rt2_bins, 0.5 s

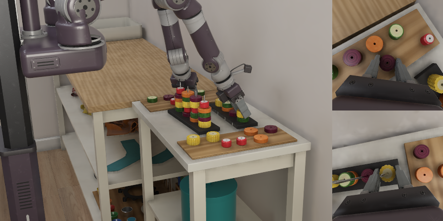R 611 -95 50, 50 1 -87, 1 -100 -1, 43. L 526 210 25, 33 37 -87, 75 -67 0, 43. Base. Camera -131 -1592 638, 28 90 -33, 95 -31 -4

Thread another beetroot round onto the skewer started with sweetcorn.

0 124 128 139 128 128 128 96 129 127 140 128 128 128 142 128 128 128
